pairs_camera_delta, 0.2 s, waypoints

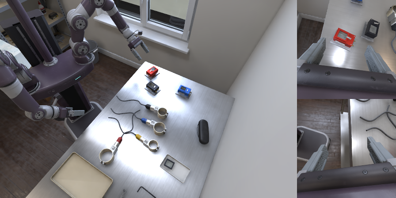R -423 72 988, 48 3 88, 87 13 -48, 94. L -37 -322 1232, 60 74 31, -52 65 -56, 94. Base. Camera 1798, 0 -58 -82

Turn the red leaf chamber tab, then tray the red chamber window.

R: position x=+0 y=+0 z=+0 | L: position x=+35 y=+26 z=+2 rotation rx=+1.0 ry=+6.6 rz=+5.1 | base forward=+0 left=+0 turn_left=+0.0
